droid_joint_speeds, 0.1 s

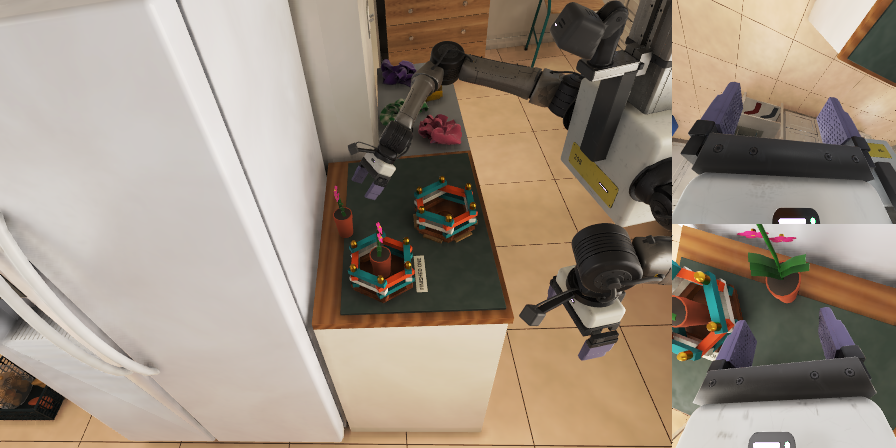R joints 106 37 -112 93 -110 48 -128, 677 -173 169, 63 17 -75, 27 -96 0, 78. L joints -12 122 23 97 122 -94 18, 429 475 347, 0 0 -100, 0 -100 0, 94. Torso joints 528. Base. Camera 778 807 1036, 1 -70 -71, -98 15 -15

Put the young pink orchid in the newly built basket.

[-0.15, -0.02, 0.00, -0.09, -0.26, -0.19, 0.08, 0.17, 0.00, 0.00, 0.00, 0.00, 0.00, 0.00, 0.00, 0.00, 0.000, 0.000, 0.000, 0.00]
